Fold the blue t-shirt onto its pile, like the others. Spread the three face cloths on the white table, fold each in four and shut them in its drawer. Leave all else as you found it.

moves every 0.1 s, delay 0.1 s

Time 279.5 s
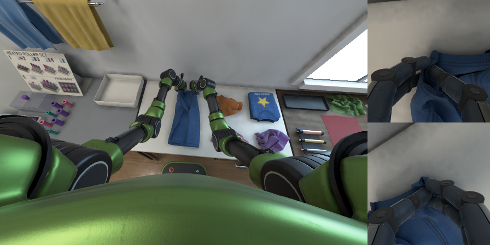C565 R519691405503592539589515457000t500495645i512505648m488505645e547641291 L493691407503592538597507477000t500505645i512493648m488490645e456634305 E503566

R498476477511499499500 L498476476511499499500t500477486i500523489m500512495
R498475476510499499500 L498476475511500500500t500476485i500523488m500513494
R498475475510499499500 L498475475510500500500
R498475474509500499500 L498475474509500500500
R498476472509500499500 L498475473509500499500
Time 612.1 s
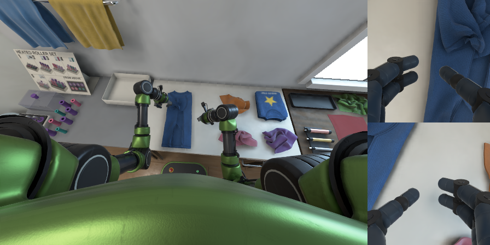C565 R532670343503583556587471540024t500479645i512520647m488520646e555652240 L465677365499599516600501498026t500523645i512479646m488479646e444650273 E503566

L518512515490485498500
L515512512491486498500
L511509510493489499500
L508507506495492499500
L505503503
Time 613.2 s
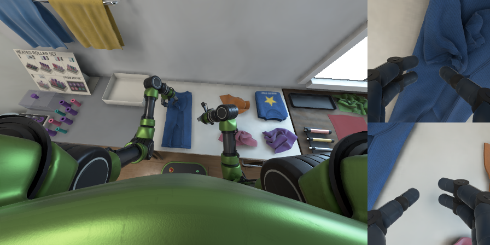C565 R532670343502583556587471540024t500479645i512520647m488520646e555652240 L474683372500600500598500521026t500523645i512479646m488479646e447646284 E503566

L516506504
L515508504
L512510504
L509513503
L506514502
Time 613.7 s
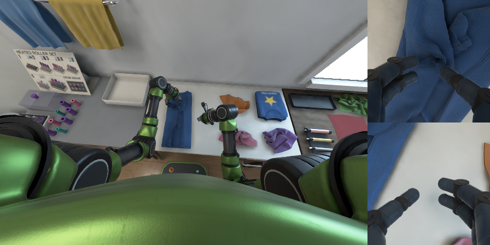C565 R532670343502583556587471540024t500479645i512520647m488520646e554652240 L480687374500600500598500521026t500523645i512479646m488479646e449646286 E503566

L504514500
L502512500
L501507499
hold
L500500499
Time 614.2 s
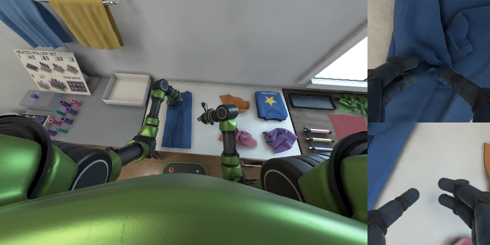C565 R532670343502583556587471540024t500479645i512520647m488520646e554652240 L482692374500600500598500521026t500523645i512479646m488479646e449645286 E503566

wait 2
Lt500495500i500504500m500505500
hold
Lt500495500i500504500m500505500
Lt500495500i500504500m500505500
Lt500495500i500504500m500505500
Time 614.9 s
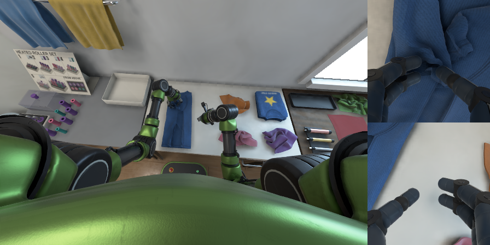C565 R532670343502583556587471540024t500479645i512520647m488520646e554652240 L482692374500600500598500521017t500517645i512483646m488484647e449646286 E503566

Lt500495500i500504500m500505500
Lt500495500i500504500m500505500
Lt500495500i500504500m500505500
Lt500495500i500504500m500505500
Lt500495500i500505500m500505500
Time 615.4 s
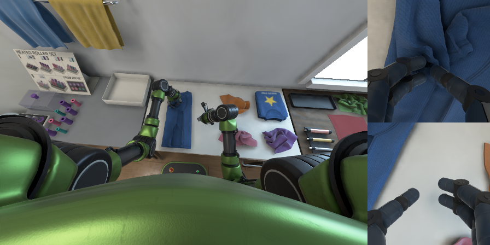C565 R532670343502583556587471540024t500479645i512520647m488520646e554652240 L482692374500600500598500521003t500510645i512488646m488491647e449646286 E503566

Lt500495500i500505500m500505500
Lt500495500i500505500m500505500
Lt500495500i500505500m500506500
Li500505500
Li500506500
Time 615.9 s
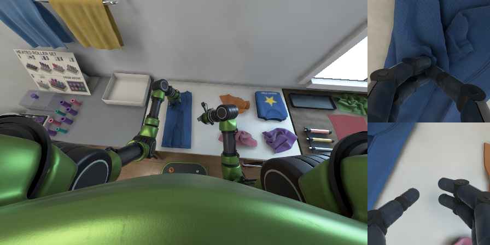C565 R532670343502583556587471540024t500479645i512520647m488520646e554652240 L482692374500600500598500521000t500505646i512494647m488496648e449646286 E503566

Lt500493497i500505498m500507497
Lt500483491i500512494m500514493
Lt500475484i500518489m500521488
Lt500474483i500519489m500522487
hold
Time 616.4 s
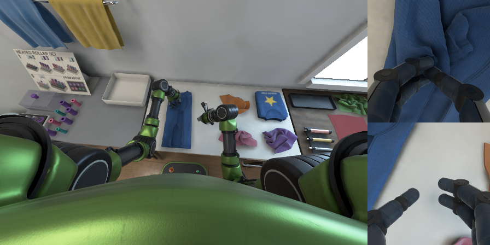C565 R532670343502583556587471540024t500479645i512520647m488520646e554652240 L482692374500600500598500521000t500501645i512498646m488499647e449646286 E503566

hold
Lt500478486
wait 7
L500498499500500501500
L501496499500499502500
L503493499501499504500
L505492498501499505500
L509492497500498507500
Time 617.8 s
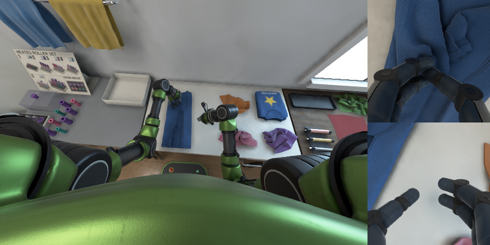C565 R532670343502583556587471540024t500479645i512520647m488520646e554652240 L482691374497600500597503522000t500500644i512498646m488500646e450645286 E503566

L512493497500498509500
L516495496501498511500
L518497495501498511500
L519500495501497511500
L518503495501497511500
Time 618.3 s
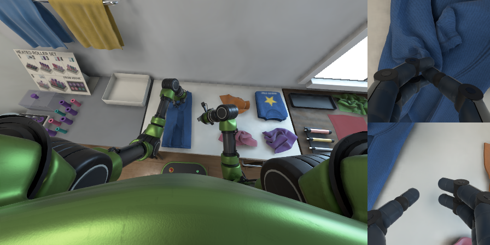C565 R532670343502583556587471540024t500479645i512520647m488520646e554652240 L488689373482598501595517525000t500500644i512498646m488500646e454645287 E503566

L517506496502498511500
L515508496502498510500
L512509496502498509500
L509509497501498507500
L505507498501499505500
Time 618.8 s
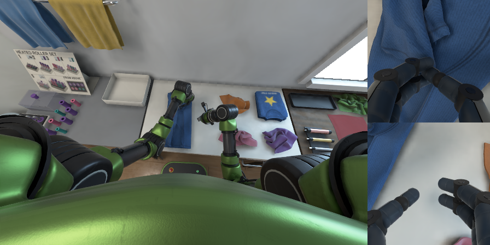C565 R532670343502583556587471540024t500479645i512520647m488520646e554652240 L495692371466594502590532530000t500499644i512498646m488500646e460643288 E503566

L502505499500499503500
L500503499500500502500
hold
hold
hold
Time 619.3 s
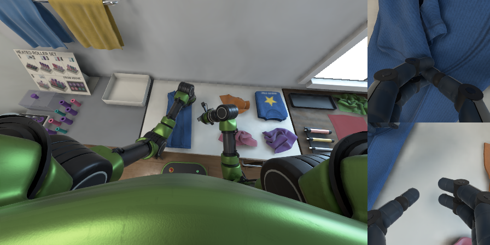C565 R532670343502583556587471540024t500479645i512520647m488520646e554652240 L496694371462593502588536530000t500499644i512498646m488500646e462643288 E503566

Lt500482488i500515492m500516491
Lt500496495i500503496m500503496
Lt500513501i500489500m500488500
Lt500519502i500486501m500488500
Li500486502m500485501
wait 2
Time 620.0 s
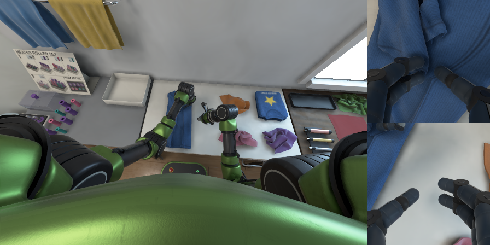C565 R532670343502583556587471540024t500479645i512520647m488520646e554652240 L496694371462593502588536530015t500517646i512484647m488486646e462643288 E503566

hold
hold
Lm500499500
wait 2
L500497499
R500499500501499499500 L501495499501501499500
L501493499
R499499499501499499500 L502492499501502499500
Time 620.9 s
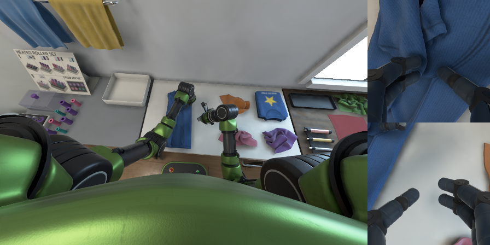C565 R532670343502583556587470540024t500479645i512520647m488520646e554652240 L496694371463593502589535530020t500519646i512482647m488482646e462643288 E503566

R499499499501499499500 L502491499500502499500
R499500499501498499500 L502489499501503499500
L501487499501503499500
R500499499501498499500 L501487499501503499500
L501490499
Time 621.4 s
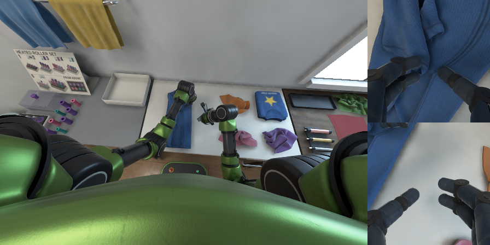C565 R532670343502582557585469542024t500479645i512520647m488520646e554652239 L497689371464593505590533527020t500519646i512482647m488482646e462643288 E503566

L500495499
hold
hold
R499500499500499499500t500496500i500504500m500505500 L500494499501502499500t500504500i500496500m500496500
R499499499501498498500t500487500i500512500m500513500 L499490499501505498500t500512500i500488500m500488500
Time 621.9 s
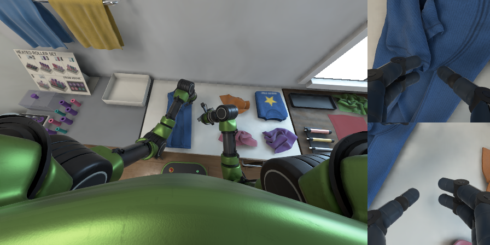C565 R532670343502582558585468542024t500479645i512521647m488520646e554652239 L497687371465593506591533526021t500520646i512482647m488481646e462643288 E503566

R499499499501498498500t500480500i500520500m500521500 L498487498503509498500t500520500i500480500m500480500
R499499498502497498500t500475500i500525500m500525500 L496487497504513499500t500525500i500475500m500475500
R499499498502497498500t500478500i500522500m500522500 L492487496505516500500t500524500i500475500m500476500
R499499499502497497500 L489487495505518500500t500516499
R499499499502497497500 L485488494506518500500i500491499
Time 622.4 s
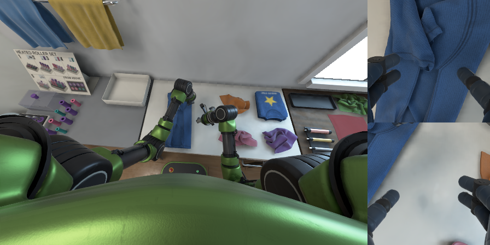C565 R532669343502580560582464545082t500450646i512549647m488549647e555651239 L496681371469593517595530510080t500550646i512452647m488452647e460645285 E503566

R499500499501497497500m500503500 L483489493506518500500
R498500499501497498500 L480489492506518500500m500498500
R498499499502497498500 L479489492505518500500
R499499499502497498500 L478490491505517500500
R499499499502497498500 L477491491505517500500
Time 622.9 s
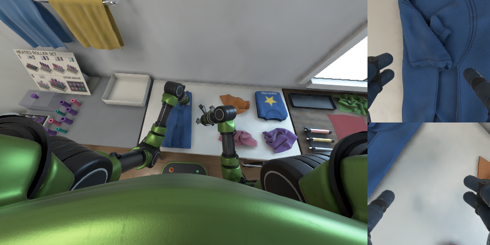C565 R532669343503579562578460548090t500446646i512552647m488553647e555651238 L488676368476591534594530485090t500554645i512447646m488447647e454648277 E503566

R499500499502497497500 L478492491505518500500
R498500499502497497500 L478493491506518500500
R498499499502497497500 L479494490506518500500
R499499499502497497500 L481495490506517500500
R499500499504494496500 L484496491505517500500
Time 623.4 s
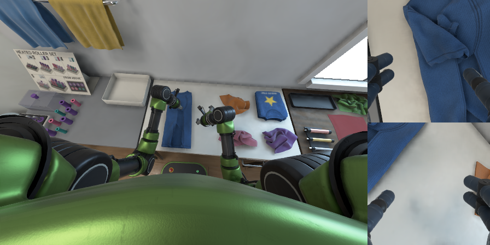C565 R531669343503577564574455550090t500446646i512552647m488553647e555651238 L478673365488588547587532462090t500554645i512447646m488447647e448650269 E503566

R498500499506491494500 L487497491505517500500
R497500499508490493500 L490498491507517503500
R496500498509489492500 L492499491510516506500
R495500498509489492500 L493499491512515509500
R494500498509489492500 L493499490512514509500
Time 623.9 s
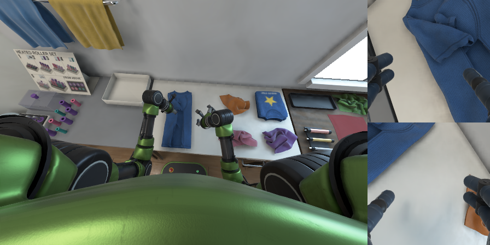C565 R530669343501569572561443555090t500446646i512552647m488553647e556651234 L473672361499581559573541445090t500554645i512447646m488447647e445652261 E503566

R494501499509489492500 L493499490512514509500
R493501499509489492500 L493499491512514509500
R492501499509489492500 L493499491512515509500
R491501499509489492500 L494499491512515509500
R490501499509489492500 L494500490512515509500
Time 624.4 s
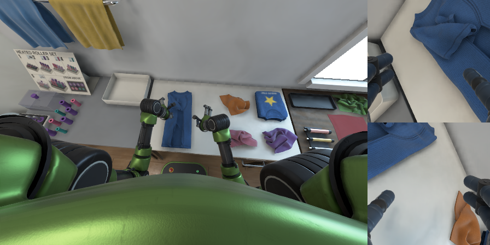C565 R527670343495559581543428555090t500446646i512552647m488553647e559650229 L470672358504569573552561440090t500554645i512447646m488447647e443652249 E503566

R490501499508489492500 L494500490512514509500
R490501499508489492500 L494500490512514509500
R490501499509490492500 L495499490512514508500
R488501499509489492500 L495500490512515508500
R488501499509489492500 L495500490512515509500
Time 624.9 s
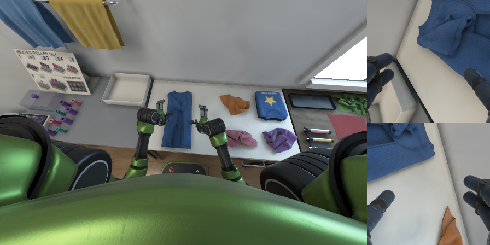C565 R522670344488549587524417550090t500446646i512552647m488553647e561649226 L468671354513555583529578444090t500554645i512447646m488447647e441651237 E503566

R488501499509489492500 L495500490512514509500
R488501499508490493500 L496500490512514508500
R488501499508490493500 L496500491511513508500
R489501500507491494500 L497500492510512507500
R490501500507492494500 L498500493509511507500
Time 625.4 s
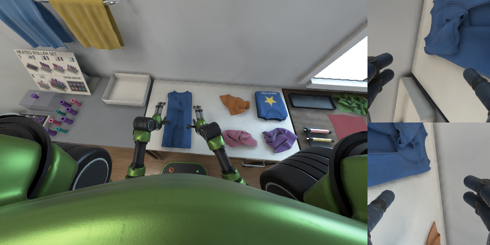C565 R516671344478539590506409541090t500446646i512552647m488553647e564648224 L466671350526542587506589455090t500554645i512447646m488447647e440648226 E503566

R490501500506492494500 L498500493509510506500
R491501499505493495500 L498500494508509505500
R492501500505494496500 L499500494507508505500
R494501500504495497500 L499500495505506504500
R495501500503496497500 L499500496504505504500
